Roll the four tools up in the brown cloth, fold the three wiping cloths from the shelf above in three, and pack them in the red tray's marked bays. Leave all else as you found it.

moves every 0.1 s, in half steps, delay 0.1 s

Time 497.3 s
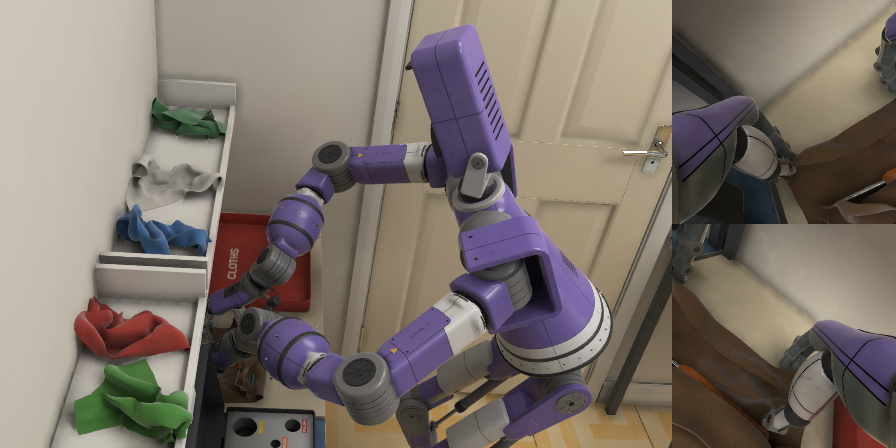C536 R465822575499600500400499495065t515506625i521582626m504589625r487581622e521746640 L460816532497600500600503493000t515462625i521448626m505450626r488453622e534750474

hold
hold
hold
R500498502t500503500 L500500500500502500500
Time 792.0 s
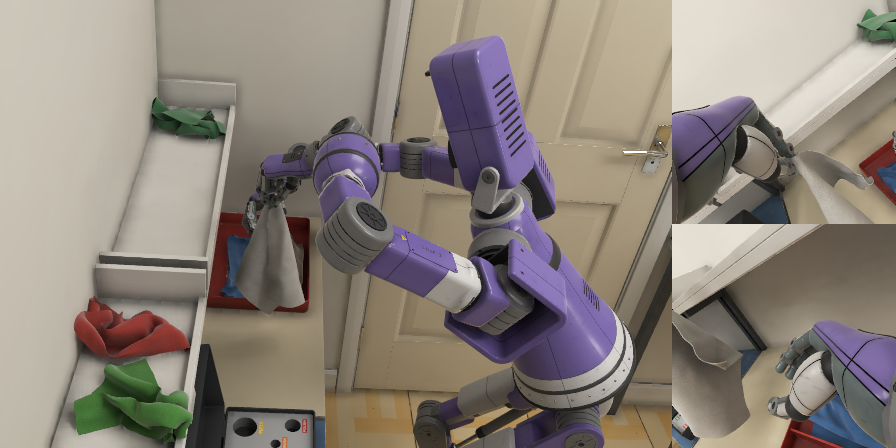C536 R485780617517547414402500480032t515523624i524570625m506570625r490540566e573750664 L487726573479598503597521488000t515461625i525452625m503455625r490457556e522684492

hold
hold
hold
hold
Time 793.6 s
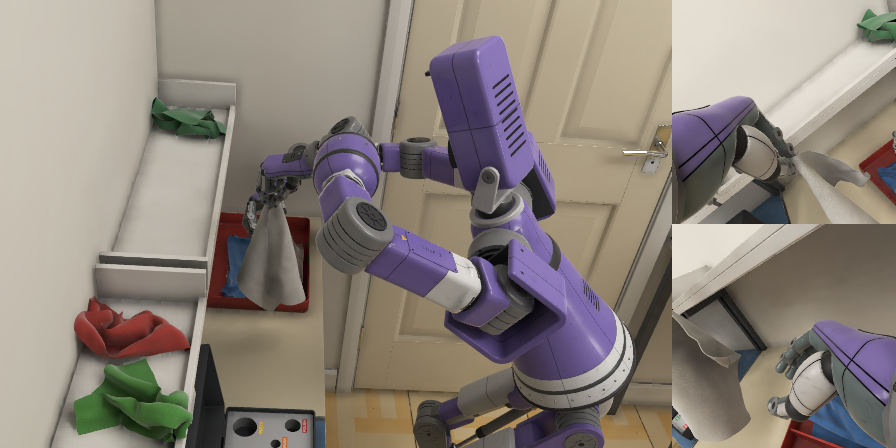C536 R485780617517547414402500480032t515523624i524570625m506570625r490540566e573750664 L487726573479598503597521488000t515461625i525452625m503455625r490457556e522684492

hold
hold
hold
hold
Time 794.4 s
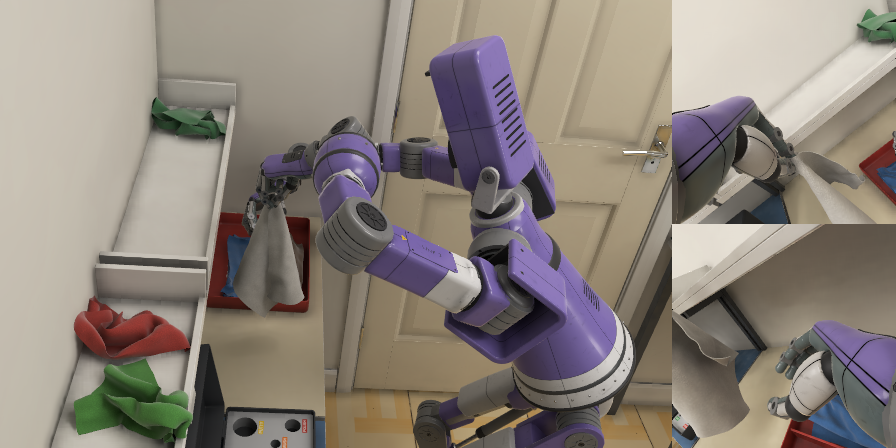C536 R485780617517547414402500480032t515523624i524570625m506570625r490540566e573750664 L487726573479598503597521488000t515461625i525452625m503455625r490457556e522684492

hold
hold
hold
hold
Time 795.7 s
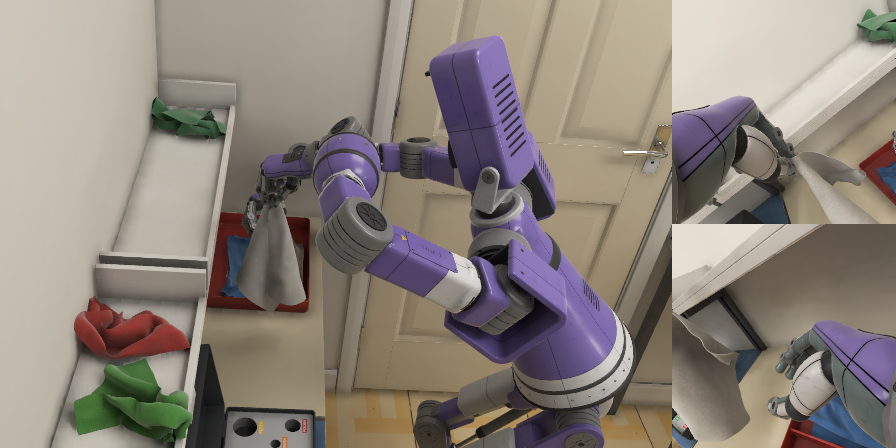C536 R485780617517547414402500480032t515523624i524570625m506570625r490540566e573750664 L487726573479598503597521488000t515461625i525452625m503455625r490457556e522684492

hold
hold
hold
hold
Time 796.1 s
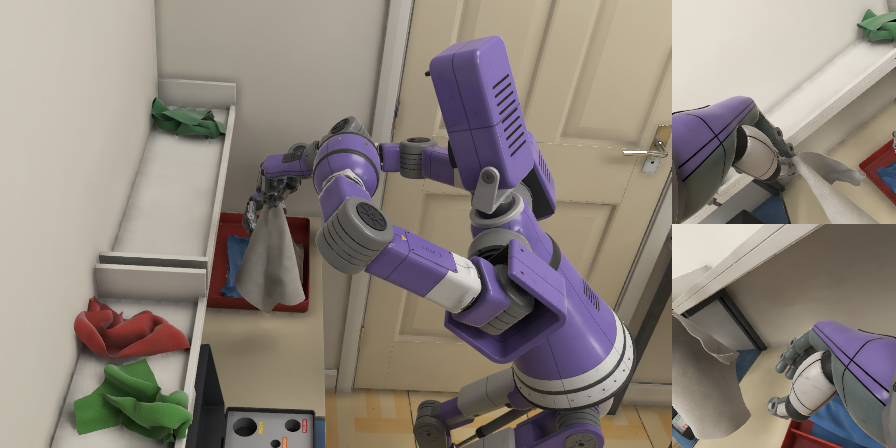C536 R485780617517547414402500480032t515523624i524570625m506570625r490540566e573750664 L487726573479598503597521488000t515461625i525452625m503455625r490457556e522684492

hold
hold
hold
hold
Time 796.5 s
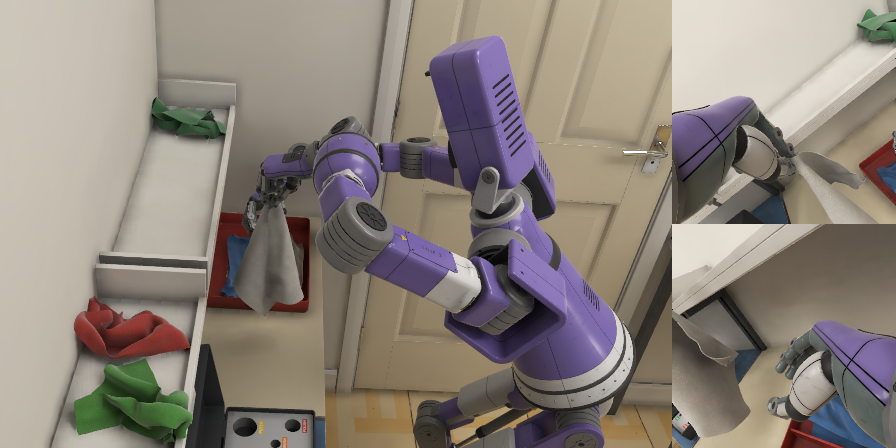C536 R485780617517547414402500480032t515523624i524570625m506570625r490540566e573750664 L487726573479598503597521488000t515461625i525452625m503455625r490457556e522684492

hold
hold
hold
hold
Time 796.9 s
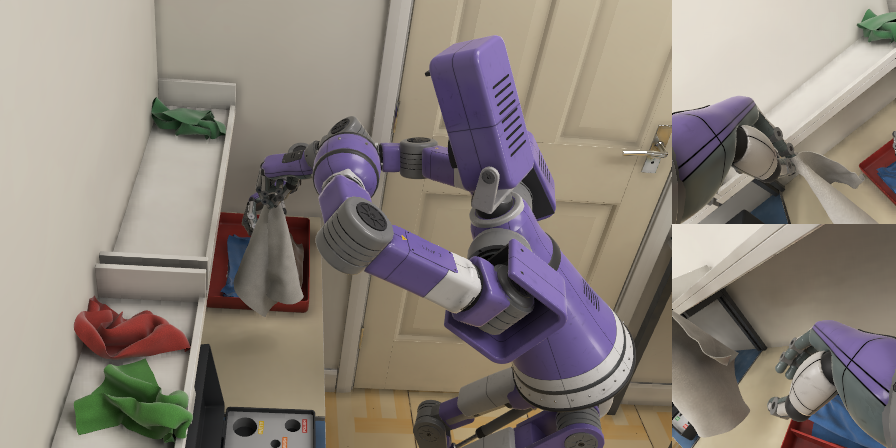C536 R485780617517547414402500480032t515523624i524570625m506570625r490540566e573750664 L487726573479598503597521488000t515461625i525452625m503455625r490457556e522684492

hold
hold
hold
hold
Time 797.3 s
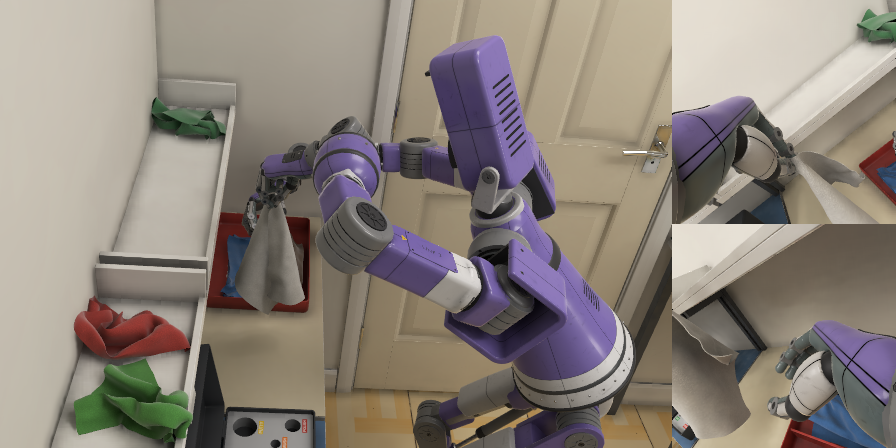C536 R485780617517547414402500480032t515523624i524570625m506570625r490540566e573750664 L487726573479598503597521488000t515461625i525452625m503455625r490457556e522684492

hold
hold
hold
hold
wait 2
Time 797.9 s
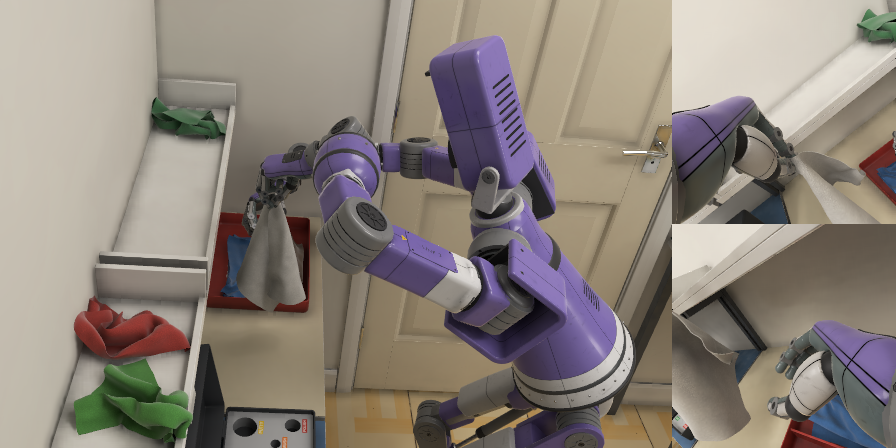C536 R485780617517547414402500480032t515523624i524570625m506570625r490540566e573750664 L487726573479598503597521488000t515461625i525452625m503455625r490457556e522684492

hold
hold
hold
hold
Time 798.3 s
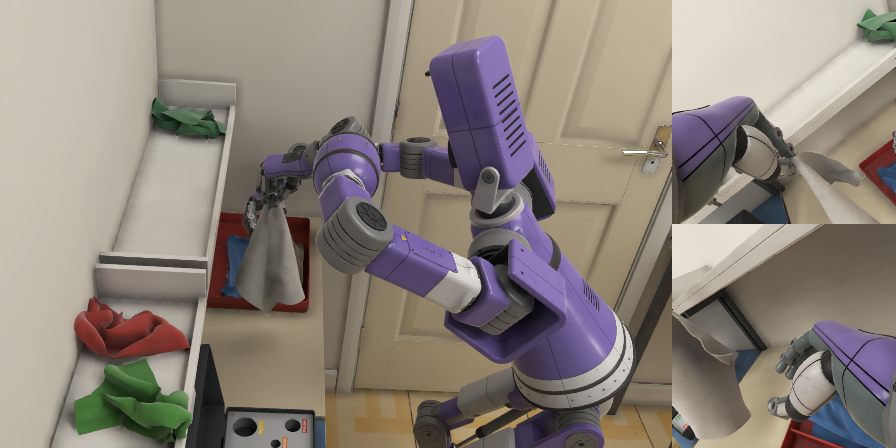C536 R485780617517547414402500480032t515523624i524570625m506570625r490540566e573750664 L487726573479598503597521488000t515461625i525452625m503455625r490457556e522684492

hold
hold
hold
hold
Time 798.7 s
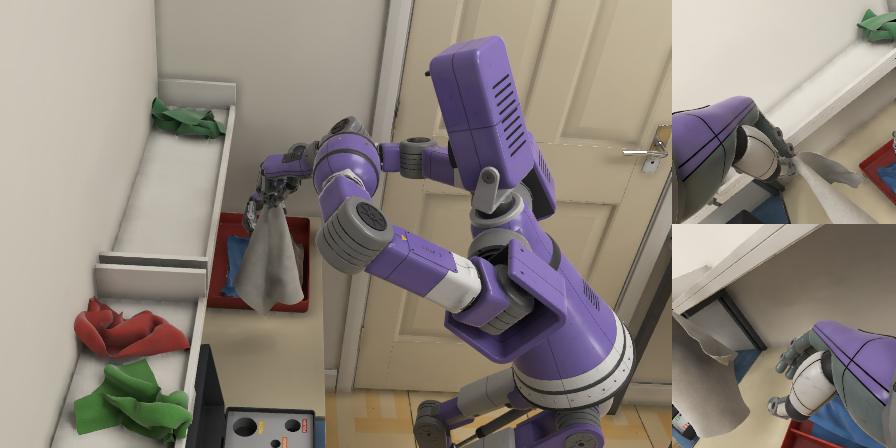C536 R485780617517547414402500480032t515523624i524570625m506570625r490540566e573750664 L487726573479598503597521488000t515461625i525452625m503455625r490457556e522684492

hold
hold
hold
hold
hold
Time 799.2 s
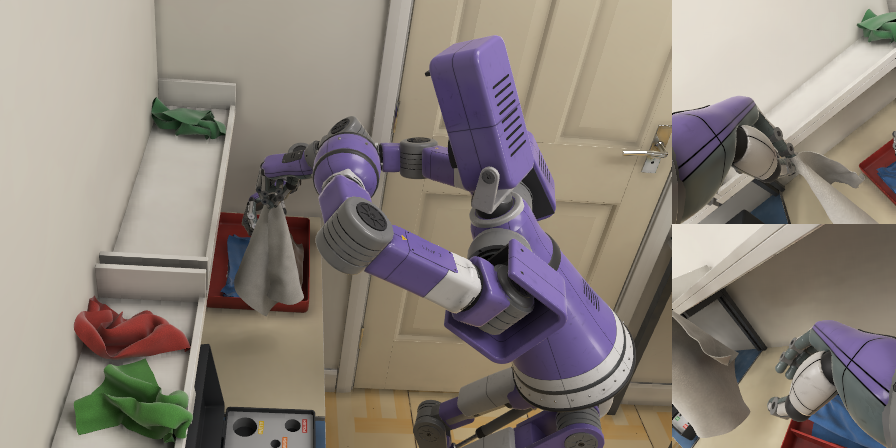C536 R485780617517547414402500480032t515523624i524570625m506570625r490540566e573750664 L487726573479598503597521488000t515461625i525452625m503455625r490457556e522684492

hold
hold
hold
hold
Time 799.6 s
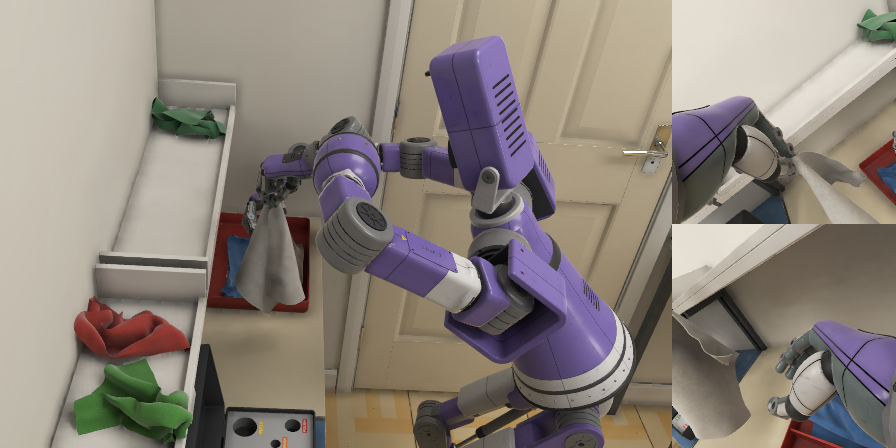C536 R485780617517547414402500480032t515523624i524570625m506570625r490540566e573750664 L487726573479598503597521488000t515461625i525452625m503455625r490457556e522684492

hold
hold
hold
hold
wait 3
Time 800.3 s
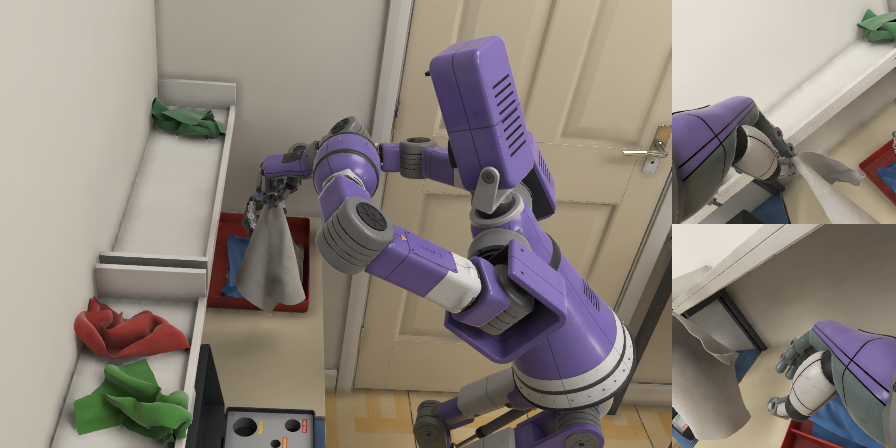C536 R485780617517547414402500480032t515523624i524570625m506570625r490540566e573750664 L487726573479598503597521488000t515461625i525452625m503455625r490457556e522684492

hold
hold
hold
hold
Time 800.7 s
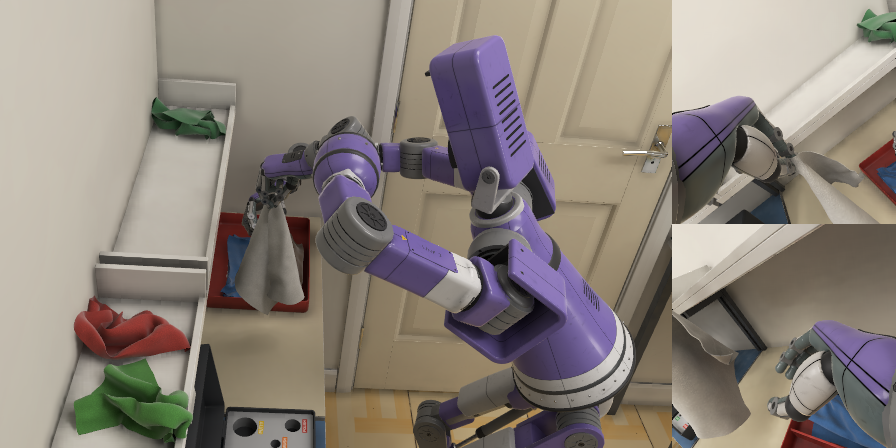C536 R485780617517547414402500480032t515523624i524570625m506570625r490540566e573750664 L487726573479598503597521488000t515461625i525452625m503455625r490457556e522684492

hold
hold
hold
hold
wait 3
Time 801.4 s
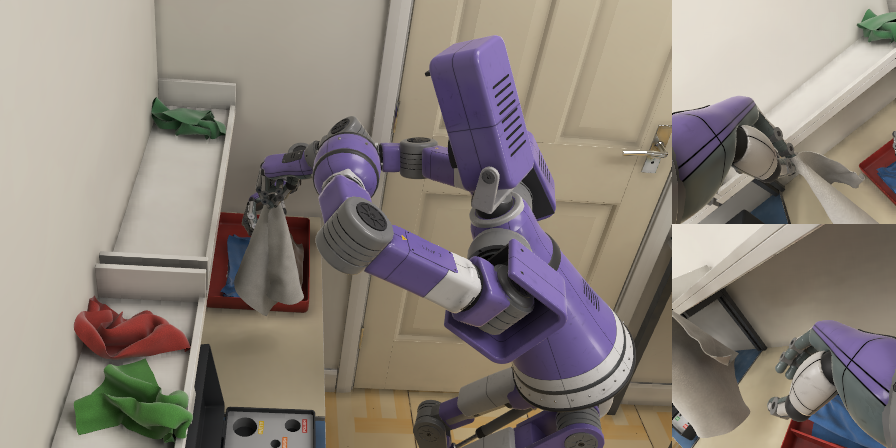C536 R485780617517547414402500480032t515523624i524570625m506570625r490540566e573750664 L487726573479598503597521488000t515461625i525452625m503455625r490457556e522684492

hold
hold
hold
hold
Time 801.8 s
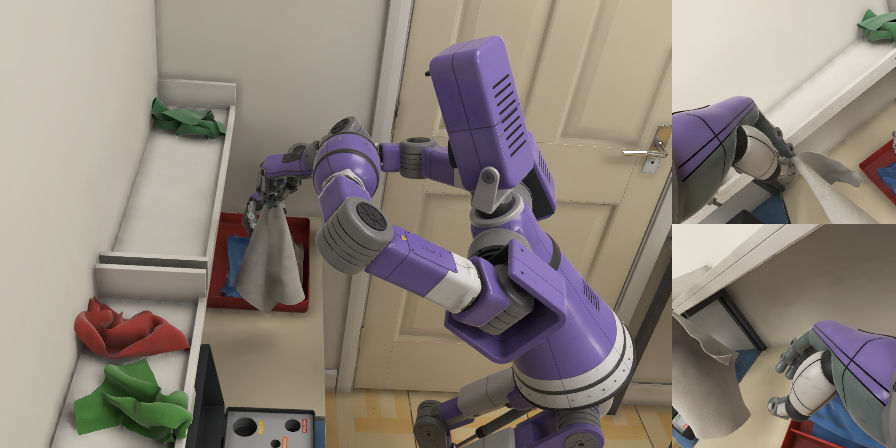C536 R485780617517547414402500480032t515523624i524570625m506570625r490540566e573750664 L487726573479598503597521488000t515461625i525452625m503455625r490457556e522684492

hold
hold
hold
hold
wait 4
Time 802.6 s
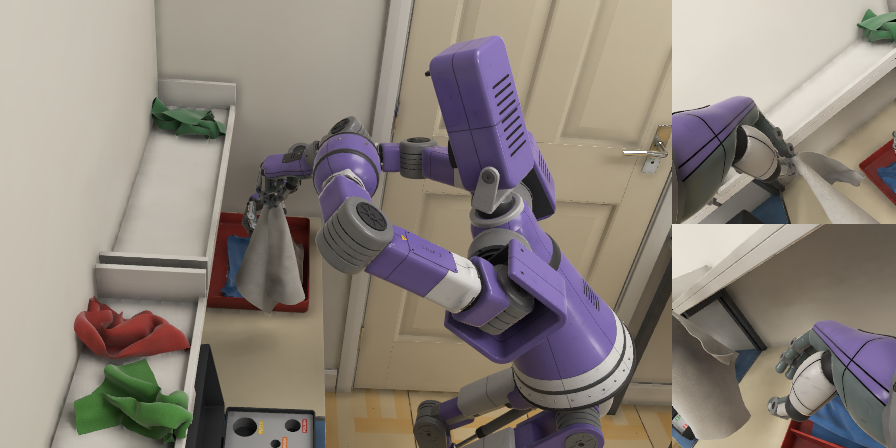C536 R485780617517547414402500480032t515523624i524570625m506570625r490540566e573750664 L487726573479598503597521488000t515461625i525452625m503455625r490457556e522684492

hold
hold
hold
hold
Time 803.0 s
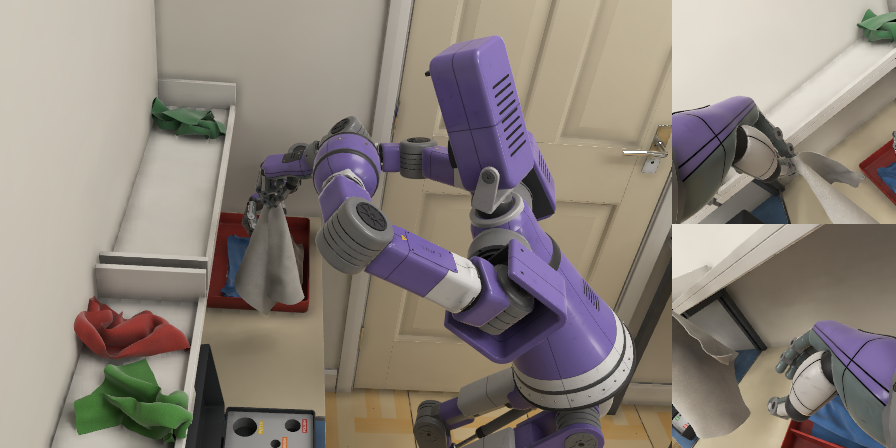C536 R485780617517547414402500480032t515523624i524570625m506570625r490540566e573750664 L487726573479598503597521488000t515461625i525452625m503455625r490457556e522684492

hold
hold
hold
hold
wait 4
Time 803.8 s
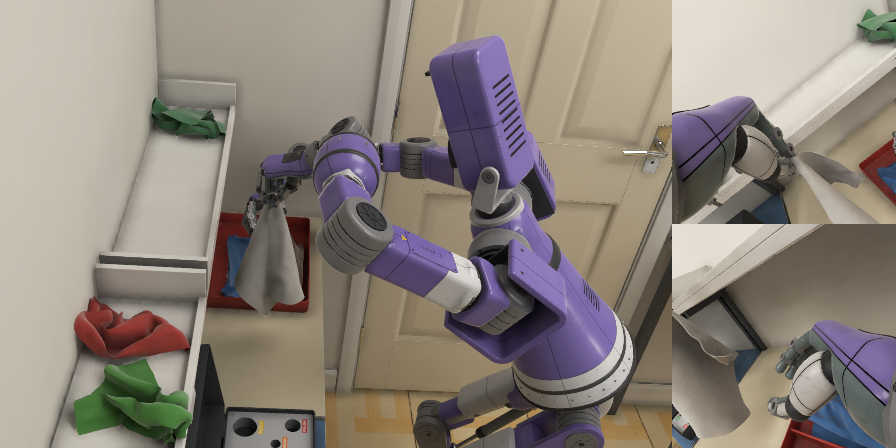C536 R485780617517547414402500480032t515523624i524570625m506570625r490540566e573750664 L487726573479598503597521488000t515461625i525452625m503455625r490457556e522684492

hold
hold
hold
hold
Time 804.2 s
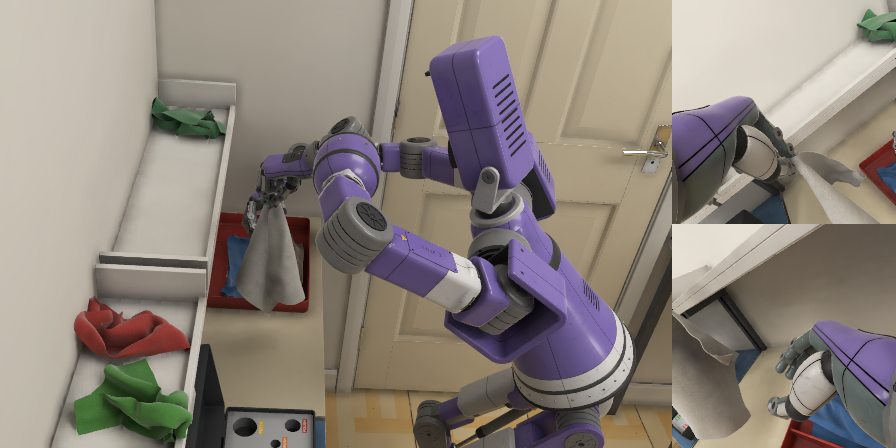C536 R485780617517547414402500480032t515523624i524570625m506570625r490540566e573750664 L487726573479598503597521488000t515461625i525452625m503455625r490457556e522684492

hold
hold
hold
hold
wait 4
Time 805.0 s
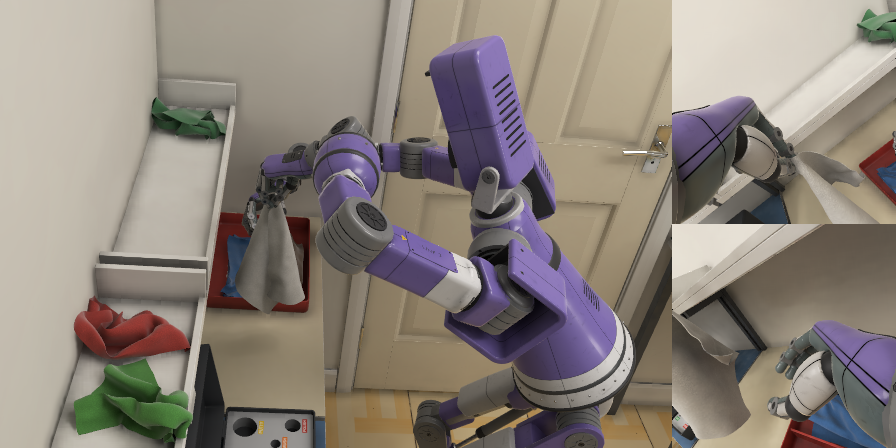C536 R485780617517547414402500480032t515523624i524570625m506570625r490540566e573750664 L487726573479598503597521488000t515461625i525452625m503455625r490457556e522684492

hold
hold
hold
hold
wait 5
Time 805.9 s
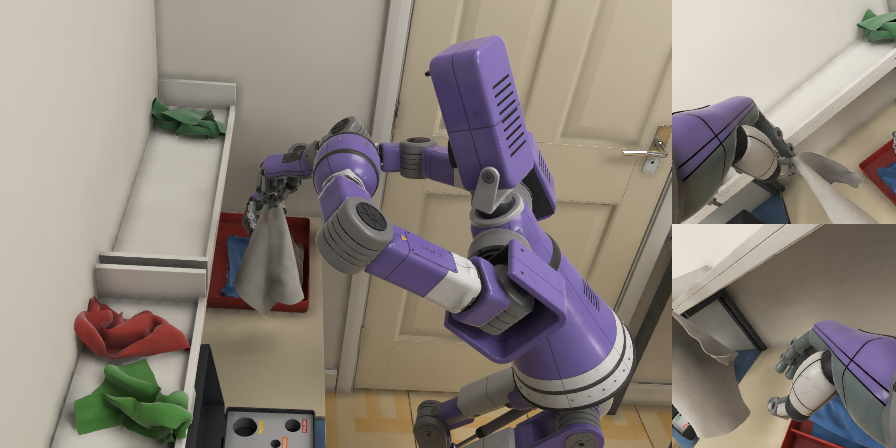C536 R485780617517547414402500480032t515523624i524570625m506570625r490540566e573750664 L487726573479598503597521488000t515461625i525452625m503455625r490457556e522684492

hold
hold
hold
hold
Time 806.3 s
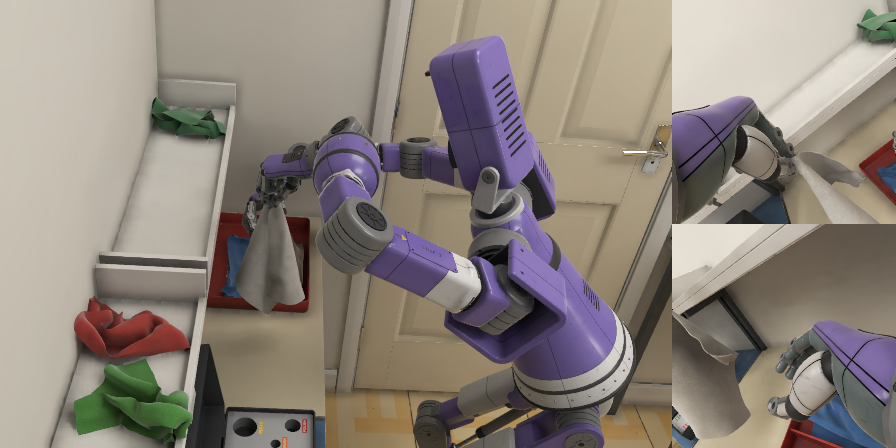C536 R485780617517547414402500480032t515523624i524570625m506570625r490540566e573750664 L487726573479598503597521488000t515461625i525452625m503455625r490457556e522684492

hold
hold
hold
hold
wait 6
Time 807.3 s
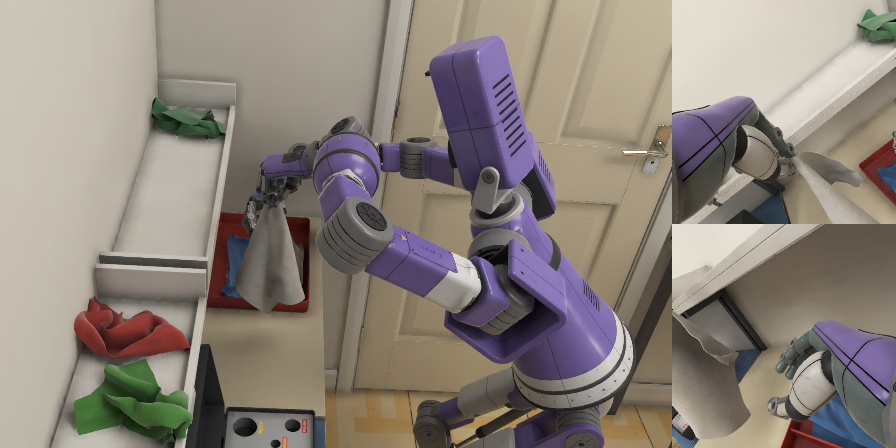C536 R485780617517547414402500480032t515523624i524570625m506570625r490540566e573750664 L487726573479598503597521488000t515461625i525452625m503455625r490457556e522684492

hold
hold
hold
hold
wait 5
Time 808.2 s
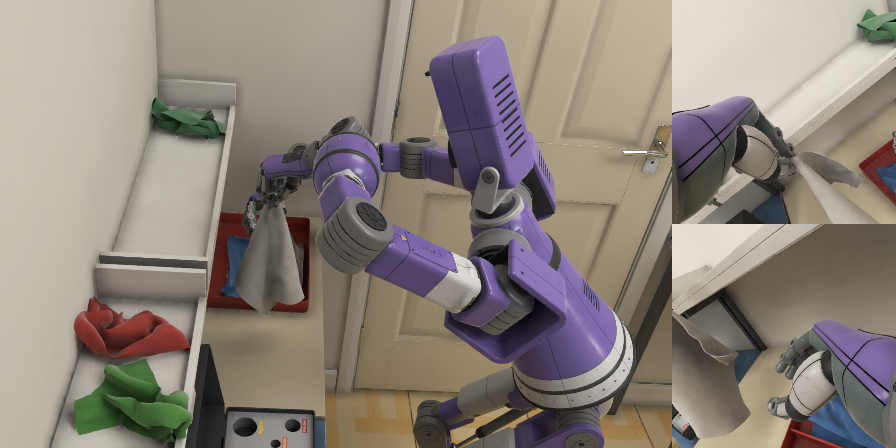C536 R485780617517547414402500480032t515523624i524570625m506570625r490540566e573750664 L487726573479598503597521488000t515461625i525452625m503455625r490457556e522684492

hold
hold
hold
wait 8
R501498496498502500500t500498500i500503500m500502500
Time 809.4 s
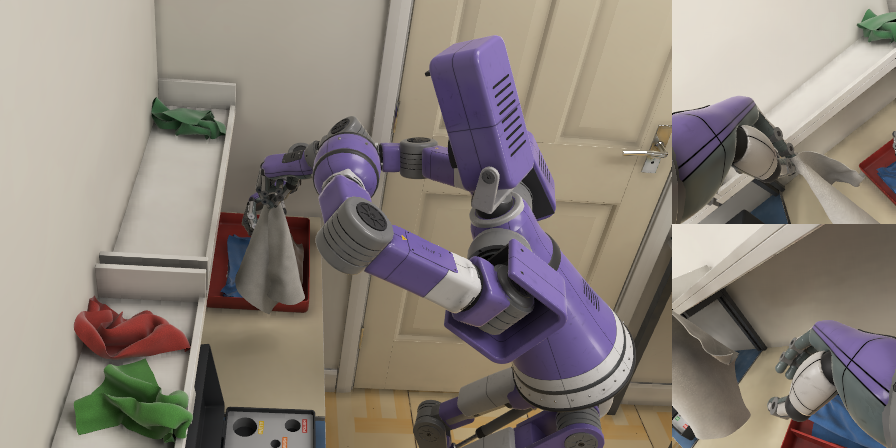C536 R485780617517547414402500480032t515523624i524570625m506570625r490540566e573750664 L487726573479598503597521488000t515461625i525453625m503455625r490457556e522684492

R500496492498504500500t500495500i500505500m500505500
R502492486498508500500
R501490480498510500500
R503486474496512501500
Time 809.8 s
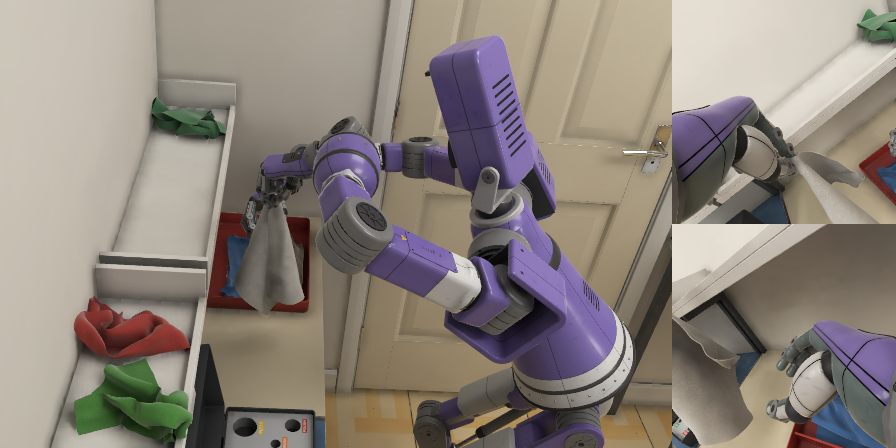C536 R485778615514546412401500484041t515519624i524574625m506575625r490540566e574750664 L487726573479598503597521488000t515461625i525453625m503455625r490457556e522684492

R503486472494514500500
R503484474494514499500
R501486471494514499500
R501486471496514501500
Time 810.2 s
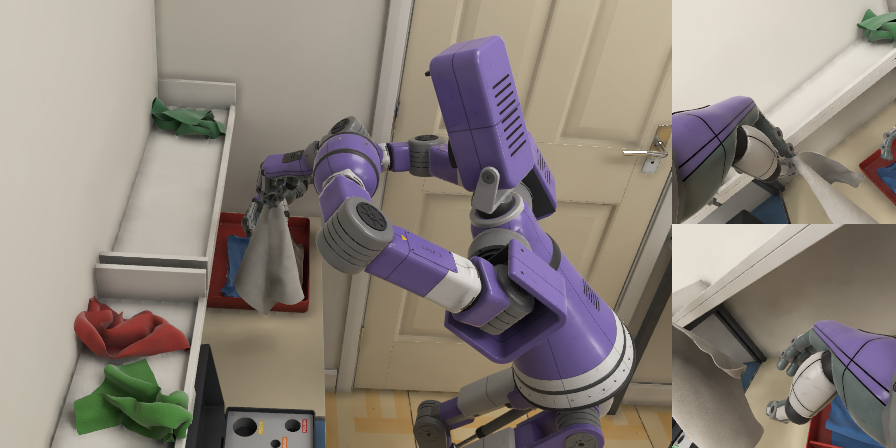C536 R485775610506543410400500493041t515519624i524575625m506575625r490540566e579749667 L487726573479598503597521488000t515461625i525453625m503455625r490457556e522684492

R503486472496514501500e514486512
R503484472494516500500
R501484473494514499500
R500488475496512499500
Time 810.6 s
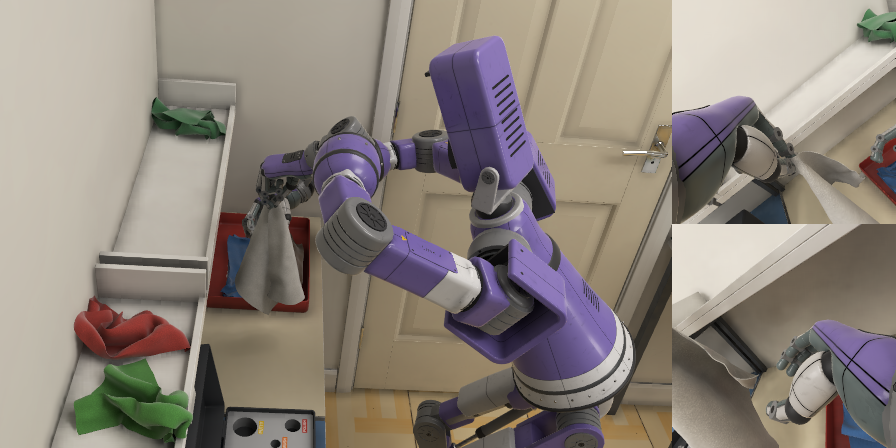C536 R485772604496539408400500504042t515519624i524575625m506575625r490540566e581747669 L487726573479598503597521488000t515461625i525453625m503455625r490457556e522684492

R501490482498510500500
R502492484498508501500
R501494488498506501500
hold
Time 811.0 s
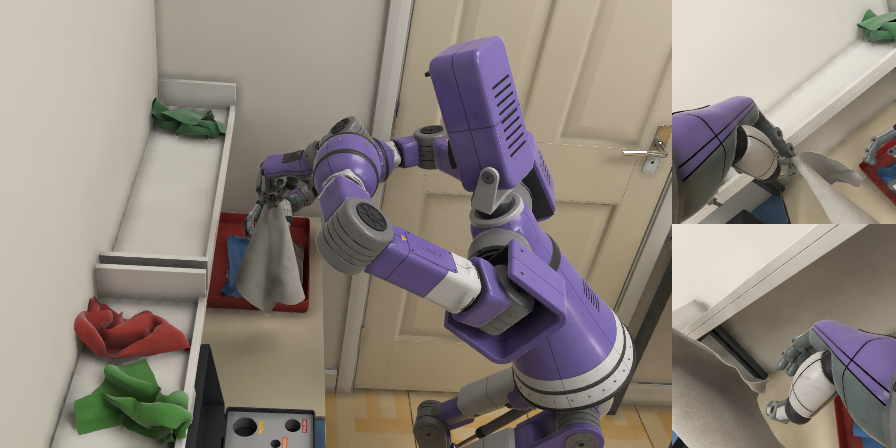C536 R485770600490538408401500511042t515519624i524575625m506575625r490540566e582745670 L487726573479598503597521488000t515461625i525453625m503455625r490457556e522684492

hold
hold
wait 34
R499500487
R496500474500498498500
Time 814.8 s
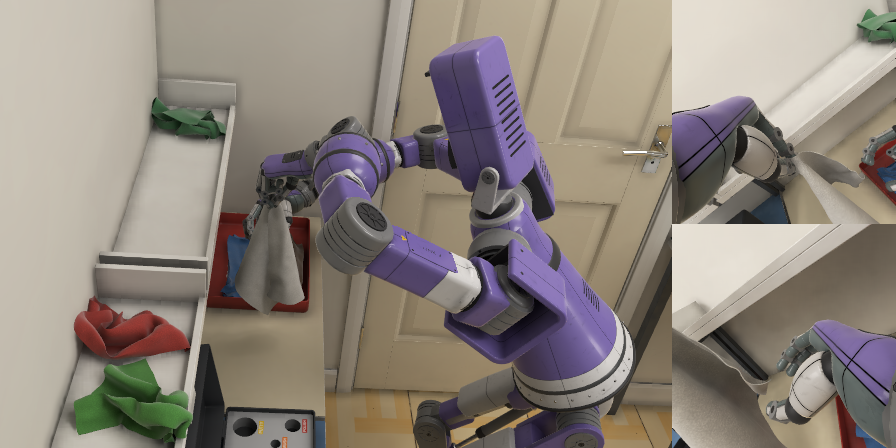C536 R484770599489537408401500512042t515519624i524575625m506575625r490540566e582744670 L487726573479598503597521488000t515461625i525453625m503455625r490457556e522684492

R494500466500496500500
R494500466500496500500
R496502468500496500500
R495500470
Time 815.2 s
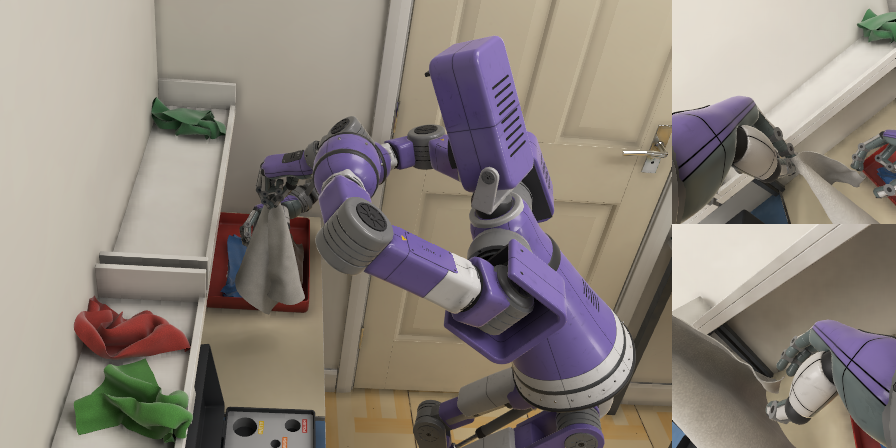C536 R483770593491538408400500509042t515519624i524575625m506575625r490540566e578744668 L487726573479598503597521488000t515461625i525453625m503455625r490457556e522684492

R497502481500498500500
hold
hold
R500500500
hold
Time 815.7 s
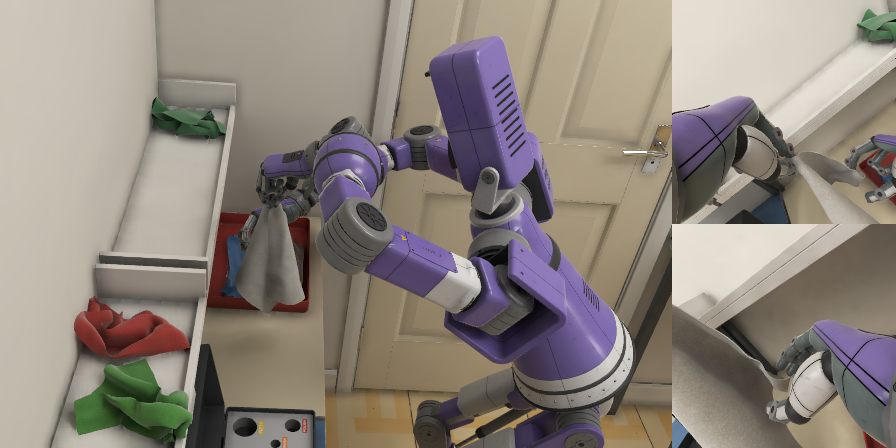C536 R483770589493537408400500508042t515519624i524575625m506575625r490540566e576744667 L487726573479598503597521488000t515461625i525453625m503455625r490457556e522684492

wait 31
Rt500504500i500498500m500496500
Rt500506500i500496500m500495500
Rm500495500
Rt500504500i500496500m500495500
Rt500504500i500496500m500495500
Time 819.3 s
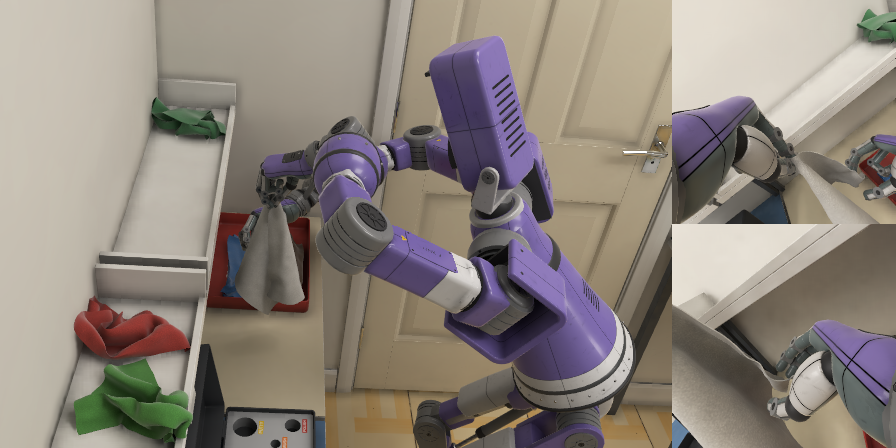C536 R483770589493537408400500508033t515523624i524571625m506571625r490540566e576744667 L487726573479598503597521488000t515461625i525453625m503455625r490457556e522684492

Ri500496500m500495500
Rt500504500i500496500m500495500
Rt500504500i500496500m500495500
Rt500504500i500496500m500495500
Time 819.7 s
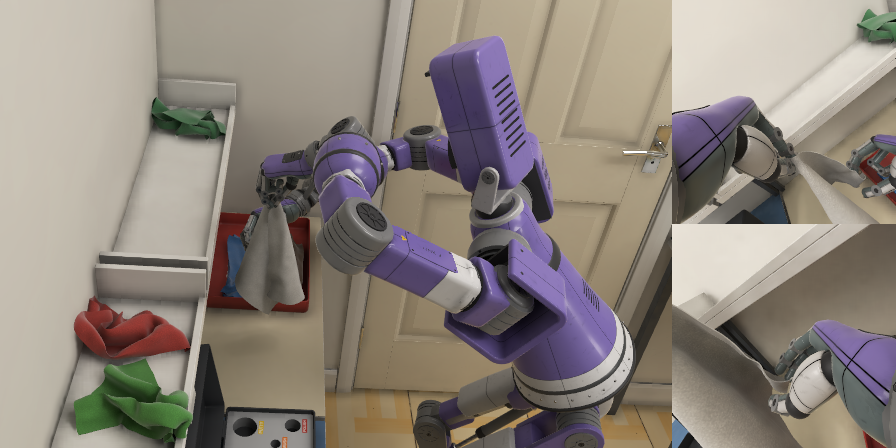C536 R483770589493537408400500508024t515527624i524567625m506565625r490540566e576744667 L487726573479598503597521488000t515461625i525453625m503455625r490457556e522684492

Rt500504500i500496500m500495500
Rt500504500i500496500m500495500
Rt500504500i500496500m500495500
Rt500504500i500496500m500494500
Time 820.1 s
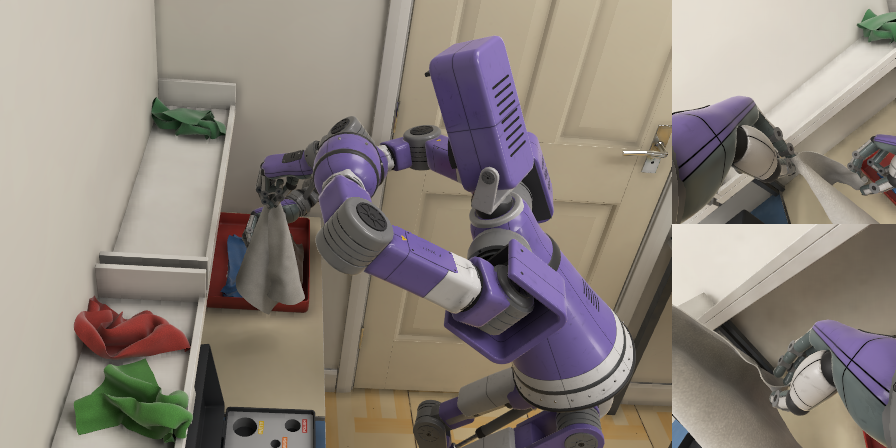C536 R483770589493537408400500508013t515532624i524562625m506559626r490540566e576744667 L487726573479598503597521488000t515461625i525453625m503455625r490457556e522684492

Rt500504500i500496500m500494500
Rt500504500i500496500m500494499
Rt500504500i500496500m500494499
Rt500504500i500495500m500495500
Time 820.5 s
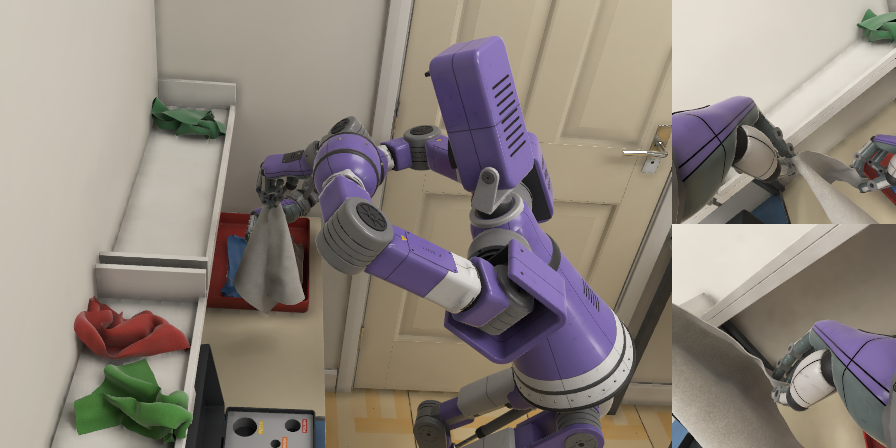C536 R483770589493537408400500508003t515537624i524557625m506552626r490540566e576744667 L487726573479598503597521488000t515461625i525453625m503455625r490457556e522684492

Rt500505500i500495500
Rt500506500i500495500
Rt499507500i500495500
Rt499508499i500494499
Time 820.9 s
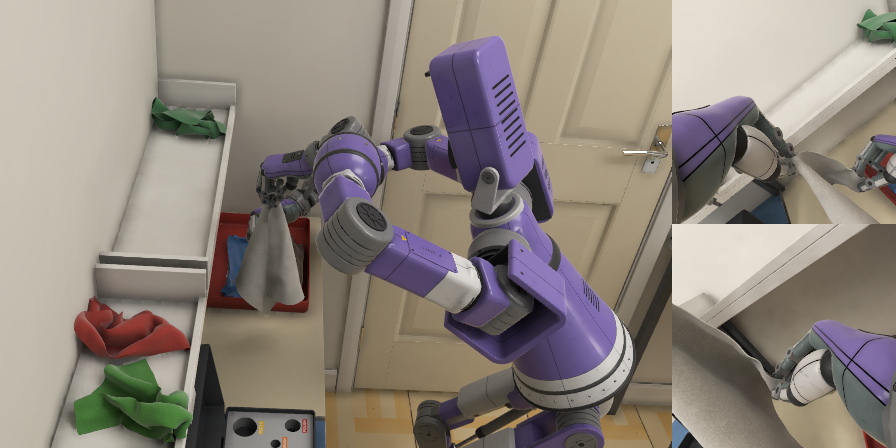C536 R483770589493537408400500508000t516538625i524552626m507549627r490540566e576744667 L487726573479598503597521488000t515461625i525453625m503455625r490457556e522684492

Rt500509497i499496498m499494497
Rt500517494i497491497m499491495r500500498
Rt501524491i496489496m498488493r500500497
hold
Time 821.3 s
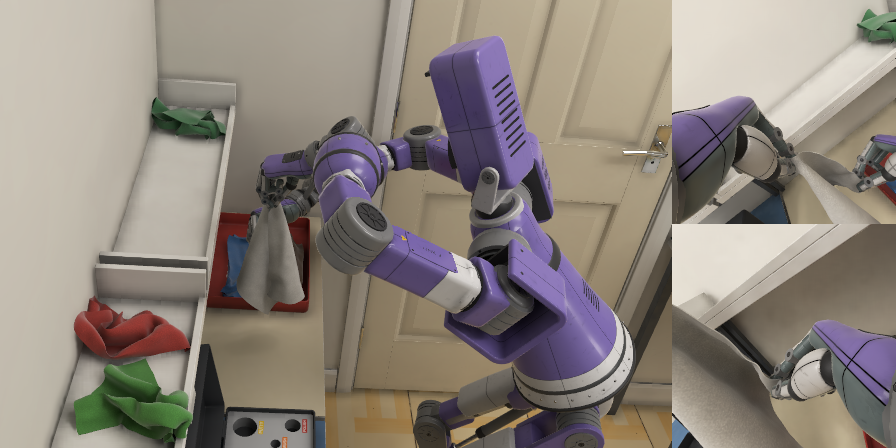C536 R483770589493537408400500508000t516540626i525551626m506549627r490540566e576744667 L487726573479598503597521488000t515461625i525453625m503455625r490457556e522684492

Rr500500497
Rr500500497
hold
Rr500500497
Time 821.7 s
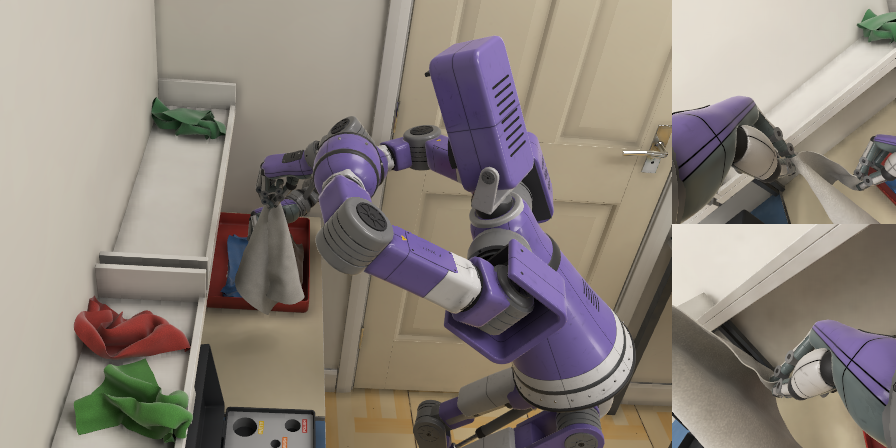C536 R483770589493537408400500508000t516542626i525550626m503545624r490540561e576744667 L487726573479598503597521488000t515461625i525453625m503455625r490457556e522684492

hold
Rr500501497
hold
Rr500501498
